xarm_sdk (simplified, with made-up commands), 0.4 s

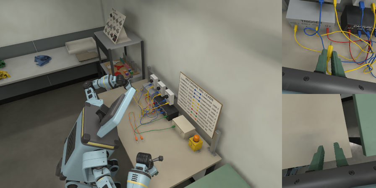R 417 -308 145, 33 9 -94, 26 -97 0, 25. L 442 534 174, 63 6 -77, 9 -100 -1, 12. Base. Camera 249 -933 1310, 13 77 -63, 98 -20 -4
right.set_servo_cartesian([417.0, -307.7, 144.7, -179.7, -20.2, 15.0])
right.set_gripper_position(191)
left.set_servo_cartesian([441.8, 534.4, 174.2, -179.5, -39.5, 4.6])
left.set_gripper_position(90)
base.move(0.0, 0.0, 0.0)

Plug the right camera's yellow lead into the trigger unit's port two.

right.set_servo_cartesian([417.1, -307.6, 144.6, -179.8, -20.1, 15.0])
left.set_servo_cartesian([434.6, 607.9, 144.6, -179.0, -39.5, 13.1])
left.set_gripper_position(0)
base.move(0.1, 0.0, 0.0)
